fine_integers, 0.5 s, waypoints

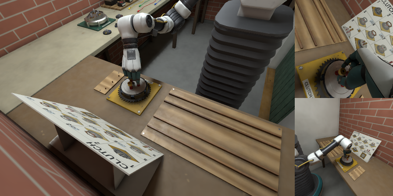R 516 -347 89, -1 -1 -100, 82 58 -1, 13, tips 14 27 124, 15 66 126, 6 44 71, -10 40 63, -22 39 58. Base. Camera 917 -18 558, -53 -38 -76, -52 85 -6
51610,-34727,8877,-14452,-27840,154,1293,1447,2740,12415,1545,6639,12577,641,4426,7100,-977,3967,6322,-2157,3895,5768,0,0,0

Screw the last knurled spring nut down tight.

51769,-34666,9016,-5467,-30990,-35,1285,1455,2717,12415,1537,6530,12570,648,4313,7384,-972,4045,6544,-2057,3895,5968,2,3,-2
